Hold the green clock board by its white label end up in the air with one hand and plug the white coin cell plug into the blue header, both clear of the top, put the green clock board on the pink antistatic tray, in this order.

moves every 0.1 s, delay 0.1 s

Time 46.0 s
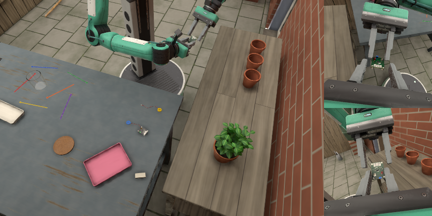C557 R533675461566526571573500432029e419675471 L535673463451571449427500569050e586670573

hold
hold
hold
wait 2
R499500500499500500517
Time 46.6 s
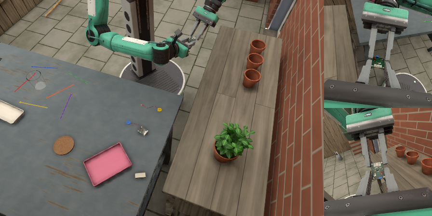C557 R533675461566526571573500432029e419675471 L535673463451571449427500569029e586670573

hold
hold
hold
R496498498e500501502
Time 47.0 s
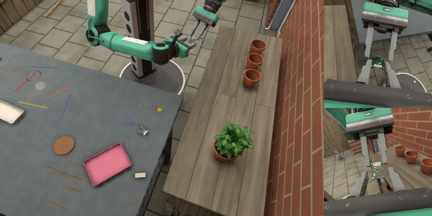C557 R533675461566526571573500432046e419675471 L535673463451571449427500569029e586670573

R490495492
R483495485499498499500
R477496479495495498500
R476500478492491498500
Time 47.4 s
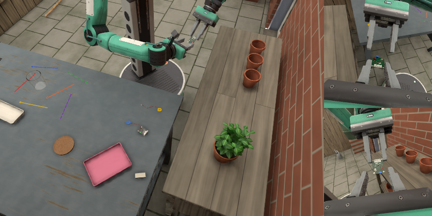C557 R528674457565527571574498433046e418675470 L535673463451571449427500569029e586670573

R479504483489488497500
R483507487487486497500
R484508488487486496500
R484508487487486496500
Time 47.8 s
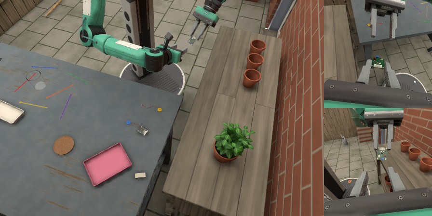C557 R520676449553536576584485448046e416670461 L535673463451571449427500569029e586670573

R483508488487486497500
R483508487486486497500
R484508487486486497500e493482478
R484508487487486496500e490477474
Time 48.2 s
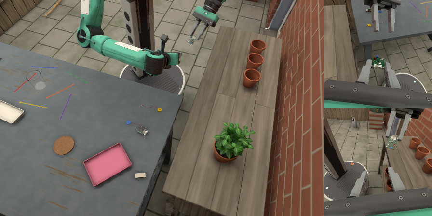C557 R513680443540549578591472470046e416665454 L535673463451571449427500569029e586670573

R483508486487487496500e489476475
R483509485487487497500e492481481
R484508486486487497500e495484485
R485508486486486497500e493481483
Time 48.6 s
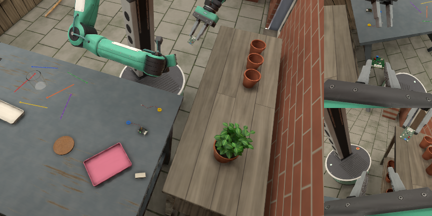C557 R507684437528561574593464495046e412656444 L535673463451571449427500569029e586670573

R484508486487486497500e493481484
R484508485487486496500
R484508485487486496500
R485508486487486497500
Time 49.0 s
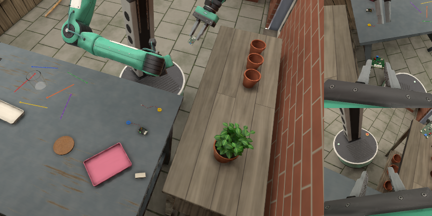C557 R501688430518573566589460521046e409649439 L535673463451571449427500569029e586670573

R485508485486487497500
R485508485486487497500
R484508485487486497500
R485507484487486496482
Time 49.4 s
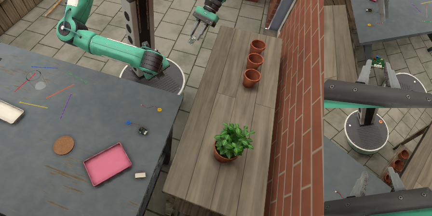C557 R494692424510584553581462545046e406646436 L535673463451571449427500569029e586670573

R485508485487486496500
R485508485487487497500
R486507484486487497500
R486507484486486497500
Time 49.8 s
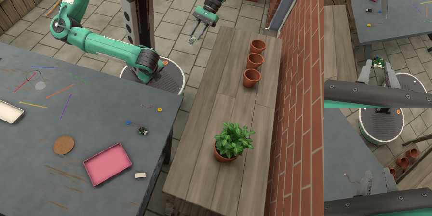C557 R488695417506592538568468566028e402642435 L535673463451571449427500569029e586670573

R485507484487486497500
R486506485488487497500
R489505488490490497500
R492504490491491497500e488480493
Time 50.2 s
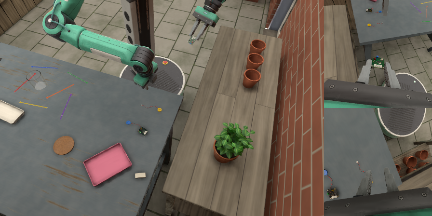C557 R483698410505597522552479583028e396638435 L535673463451571449427500569029e586670573

R494503490491491498500e489458480
R494502490492493498500e492446474
R494502492494494498500e497446476
R494502494494495498500e502449479
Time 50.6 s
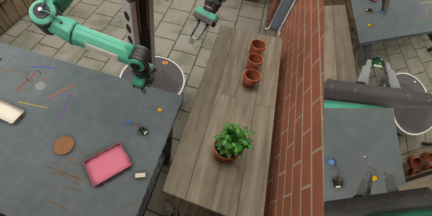C557 R480700406506599511541487590028e392624429 L535673463451571449427500569029e586670573

R494502494494494498500e506450481
R494506494494494498500e512453482
R493510493494493498500e517455483
R492512492493493499500e518462486
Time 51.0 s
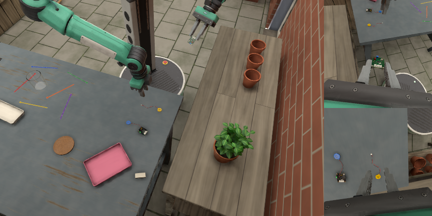C557 R478703403509600503533494594028e394603421 L534673463451571449427500569029e586670573

R492516492494494499500e515479491
R494524496
R497529500499499500500
R499526501
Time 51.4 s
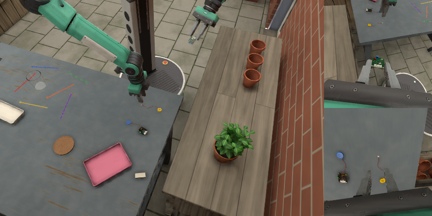C557 R475711400510599498527499596028e400594417 L535673463451571449427500569029e586670573

R500518501
R500508501
R500502502
hold
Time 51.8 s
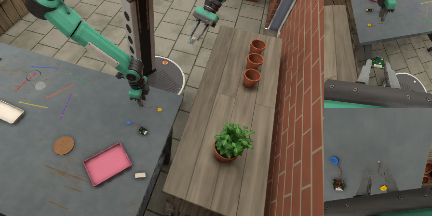C557 R475718400510599498526500596028e404599416 L535673463451571449427500569029e586670573

hold
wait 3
R500498501
hold
R501499501
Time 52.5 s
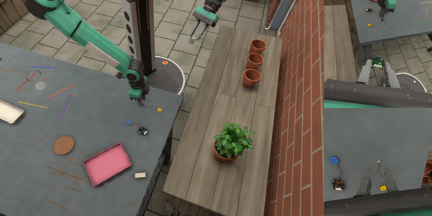C557 R476717400510599498526500596028e404599416 L535673463451571449427500569029e586670573

hold
hold
R499501502
R499503503
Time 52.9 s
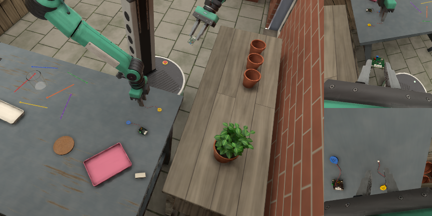C557 R476717400510599498527500596028e404599416 L535673463451571449427500569029e586670573

R498504503500499500500
R499504503
R498504503
R499504503
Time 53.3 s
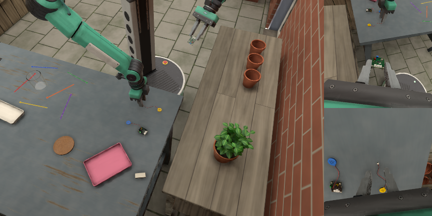C557 R475719401510599498526499597028e404599416 L535673463451571449427500569029e586670573

R498504503
R499504503
R499504502
R500504501
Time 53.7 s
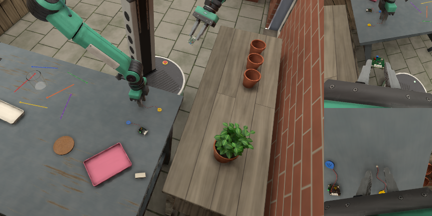C557 R475721402510599498526499597028e404600416 L535673463451571449427500569029e586670573

R500504501
R500503501
R500502501
R500501501
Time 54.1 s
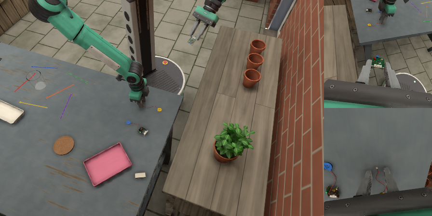C557 R475723402510599498526499597028e405601416 L535673463451571449427500569029e586670573

R500501501
R500502501
R500502501
R500502501
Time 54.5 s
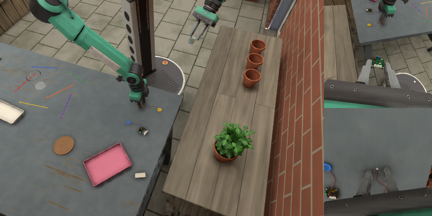C557 R475724402510599498526499597028e406602416 L535673463451571449427500569029e586670573

R500501501
R500501501
hold
R500500501
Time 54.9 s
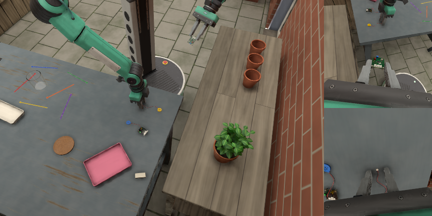C557 R475725402510599498526499597028e406603416 L535673463451571449427500569029e586670573

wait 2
R500492501
R500485501
R500481501
R499482502
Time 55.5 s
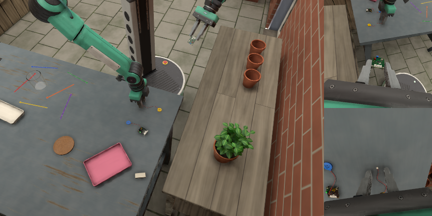C557 R475722402510599498526500597028e405601416 L535673463451571449427500569029e586670573

R500488501
hold
hold
hold
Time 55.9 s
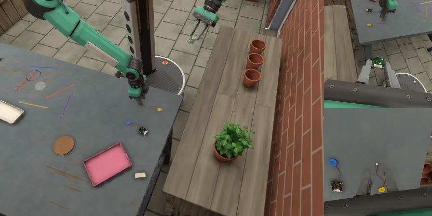C557 R475718402510599498526500597028e402599417 L535673463451571449427500569029e586670573

R500501502499499500500
R500503502
R500504501500499500500
R500504501
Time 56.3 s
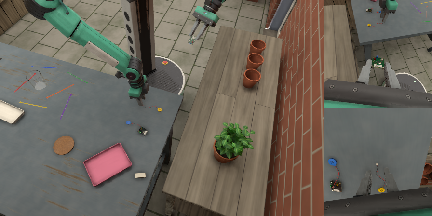C557 R475718402510599497525500597028e403599417 L535673463451571449427500569029e586670573

R500504501500499500500e505499498
R500504501e507498497
R500504501500499500500e508499497
R500503501500499500500e506500498
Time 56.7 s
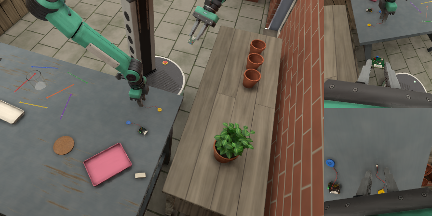C557 R475721402510599498524500597028e405599416 L535673463451571449427500569029e586670573

R500503501e506499498
R500504501e504502499
R500503501
R500503501
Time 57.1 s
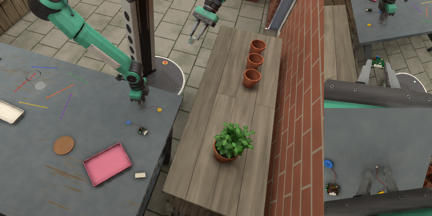C557 R475722402510599498523500597028e407599415 L535673463451571449427500569029e586670573

hold
R500501501
R499501501
R499502501
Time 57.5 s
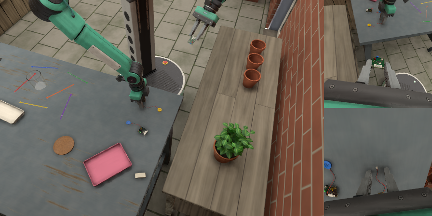C557 R475723402510599498523500597028e407600415 L535673463451571449427500569029e586670573

R500502501
R500502501
R500502501
hold
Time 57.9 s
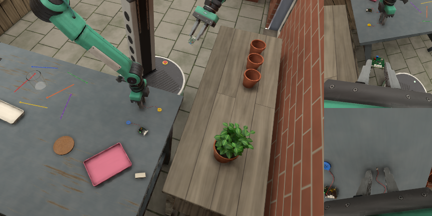C557 R475725402510599498523500597028e408601415 L535673463451571449427500569029e586670573

hold
R500500501
hold
hold
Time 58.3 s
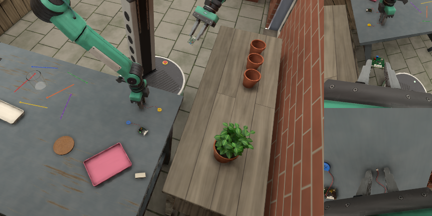C557 R475725402510599498523500597028e408601415 L535673463451571449427500569029e586670573

R500492501
R500484502
R500480502
R500482501
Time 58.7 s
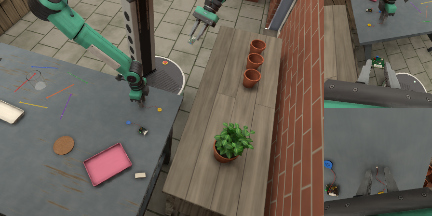C557 R475721402510599498523500597028e406599416 L535673463451571449427500569029e586670573

R500489501
hold
hold
hold
R500500501e505498498
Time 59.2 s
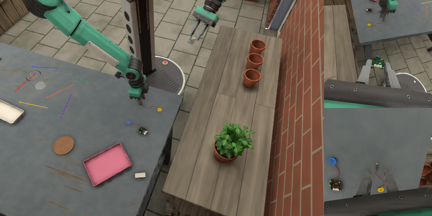C557 R475718402510599498523500597028e404597416 L535673463451571449427500569029e586670573

R500502501
R500503501
R499504501
R499504501
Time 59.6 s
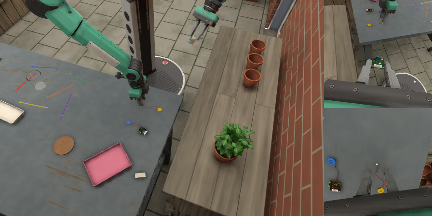C557 R475719402510599498523500597028e405597415 L535673463451571449427500569029e586670573

R500504501
R500504501
R500504501
R500504501
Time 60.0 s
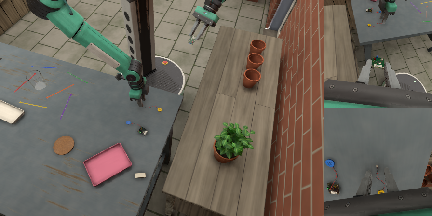C557 R475721402510599498523500597028e406598415 L535673463451571449427500569029e586670573

R500504501
R500503501
R500503501
R500502501
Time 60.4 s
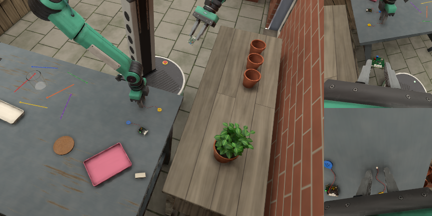C557 R475723402510599498523500597028e407599415 L535673463451571449427500569029e586670573

R499502501
R499501501
R500501501
R500501501
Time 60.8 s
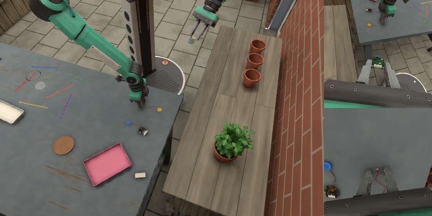C557 R474724402510599498523500597028e407600415 L535673463451571449427500569029e586670573

R500502501
R500502501
R500501501
R500501501
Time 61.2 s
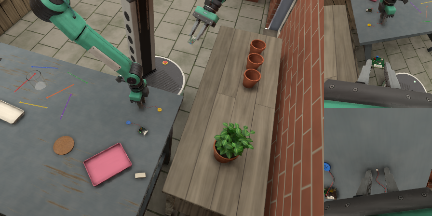C557 R475725402510599498523500597028e408600415 L535673463451571449427500569029e586670573

hold
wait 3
R500500501
R500501501
R500502501
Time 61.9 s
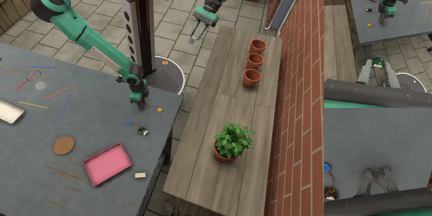C557 R475725402510599498523500597028e408601415 L535673463451571449427500569029e586670573

R500502501
R500499501
hold
hold
hold
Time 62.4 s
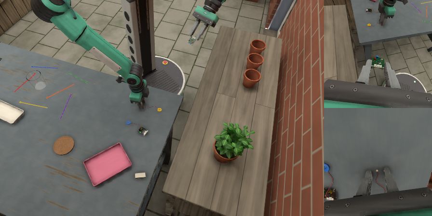C557 R475726402510599498523500597028e408601415 L535673463451571449427500569029e586670573

hold
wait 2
R502499501500499500500e508496497
R503499500500498500481e513491495
R503499499e511493496
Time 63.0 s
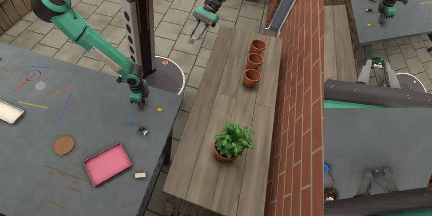C557 R475726402510599498522500597028e409600415 L535673463451571449427500569029e586670573

Re506497498
R500499501
hold
hold
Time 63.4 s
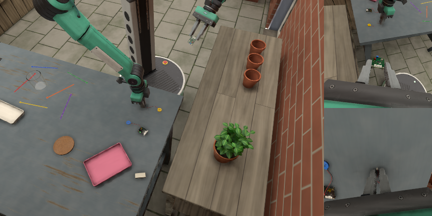C557 R475726401510599498521500598008e412598414 L535673463451571449427500569029e586670573

R500499501500500501500
hold
R499499501
hold
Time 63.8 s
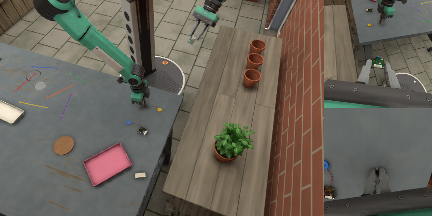C557 R475726401510600498521500598008e412598414 L535673463451571449427500569029e586670573

hold
hold
R500500501499500499500
R500499502499500498500
R499499502
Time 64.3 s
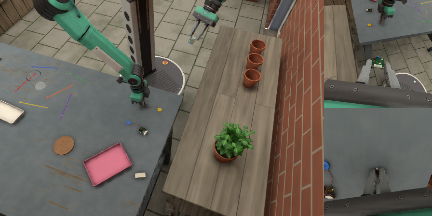C557 R475726401510599498521500598008e412598414 L535673463451571449427500569029e586670573

hold
hold
hold
R500499501500500501500
R501499501501500503500
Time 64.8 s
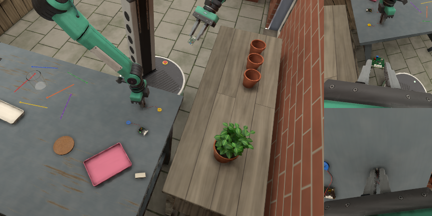C557 R475726402511599498521500598008e411598414 L535673463451571449427500569029e586670573

hold
hold
hold
hold
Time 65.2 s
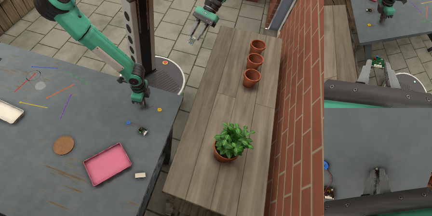C557 R475726402509600499521500598008e413598414 L535673463451571449427500569029e586670573

R499499501499500500505
hold
R500500501500500500500
hold
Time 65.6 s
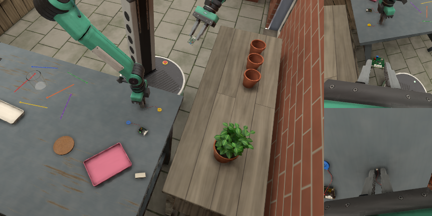C557 R475726402509600498521500598013e413598414 L535673463451571449427500569029e586670573

R500499501500500499500
R500499501499500497500
R500499501499500497500
hold
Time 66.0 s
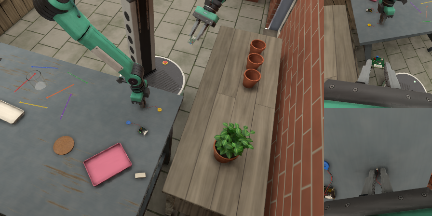C557 R475726402510599498521500598013e412598414 L535673463451571449427500569029e586670573

hold
R500499501500500500496
hold
hold
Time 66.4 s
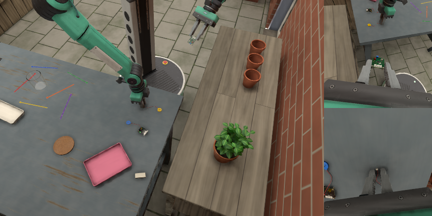C557 R475726402512599498521500598008e411598414 L535673463451571449427500569029e586670573

hold
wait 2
R500499501500500500492
hold
hold
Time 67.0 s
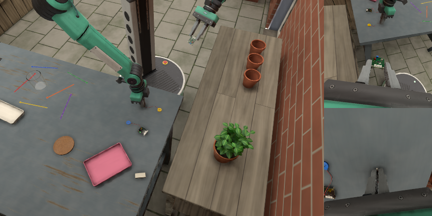C557 R475726402512599498521500598003e411598414 L535673463451571449427500569029e586670573

hold
hold
hold
R500500501500500500510
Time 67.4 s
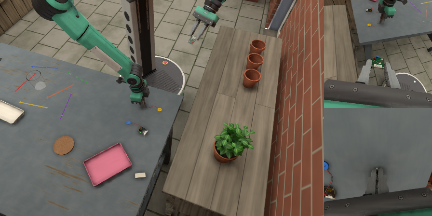C557 R475726402512599498521500598003e411598414 L535673463451571449427500569029e586670573

R500500501500500500506
hold
hold
R500499501
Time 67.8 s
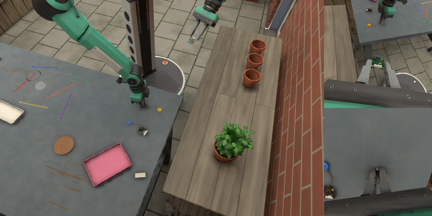C557 R475726402512599498521500598009e411598414 L535673463451571449427500569029e586670573

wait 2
R500499501499500500492
hold
R499501501500500500500
hold
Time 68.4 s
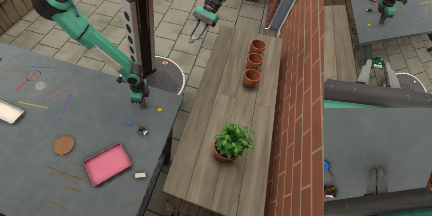C557 R475725402512599497521500598000e411598414 L535673463451571449427500569029e586670573

hold
hold
hold
hold
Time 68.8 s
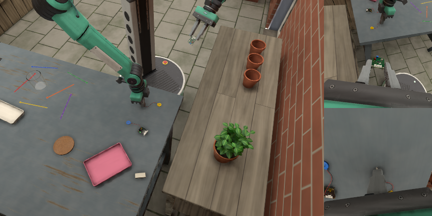C557 R475726402512599497521500598000e411598414 L535673463451571449427500569029e586670573

hold
hold
R499500501
hold
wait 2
